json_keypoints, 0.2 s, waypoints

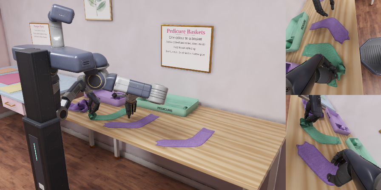R 427 -99 87, 0 1 -100, 71 70 1, 35, tips 15 22 124, 21 72 125, 4 71 125, -12 71 121, -28 74 109. L 380 209 53, -22 25 -94, -55 77 33, 0, tips 15 -39 126, 21 -52 126, 4 -51 126, -13 -47 122, -28 -49 109. Base. Camera -740 -1130 751, 75 58 -32, 61 -79 -2
{"right": {"points": [426.7, -100.3, 206.9, 407.5, -118.6, 86.7, 446.2, -80.2, 87.0], "thumb": [15.1, 22.0, 124.1], "index": [20.9, 71.8, 124.9], "middle": [3.9, 71.3, 125.1], "ring": [-12.2, 71.4, 121.2], "little": [-27.6, 74.3, 109.1]}, "left": {"points": [406.5, 179.3, 166.3, 374.8, 217.2, 56.4, 385.8, 201.8, 49.8], "thumb": [14.6, -39.4, 125.5], "index": [20.5, -52.5, 126.2], "middle": [4.4, -51.2, 125.9], "ring": [-13.0, -47.5, 122.1], "little": [-27.9, -49.1, 108.7]}, "base": [0.0, 0.0, 0.000]}

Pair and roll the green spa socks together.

{"right": {"points": [427.0, -100.8, 206.3, 406.9, -119.5, 86.2, 446.8, -80.9, 86.4], "thumb": [15.1, 22.1, 124.1], "index": [21.4, 72.7, 124.5], "middle": [3.8, 72.1, 124.9], "ring": [-12.8, 70.5, 122.1], "little": [-27.9, 74.1, 109.4]}, "left": {"points": [414.8, 168.4, 163.5, 379.6, 210.0, 56.2, 390.4, 195.0, 48.6], "thumb": [17.3, -67.1, 113.6], "index": [19.5, -36.7, 119.8], "middle": [4.8, -43.1, 121.8], "ring": [-13.0, -47.4, 122.1], "little": [-27.8, -49.9, 108.7]}, "base": [0.3, 0.3, 0.000]}
